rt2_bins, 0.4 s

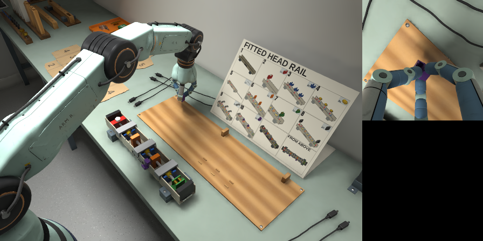R 661 76 62, 1 13 -99, -2 -99 -13, 10, tips 0 -9 143, 14 4 145, -15 5 145. Base. Camera -44 -484 752, 57 46 -67, 61 -79 -2

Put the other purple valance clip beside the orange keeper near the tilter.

0 108 128 152 126 125 155 255 128 128 128 128 128 128 128 128 128 128 128 128
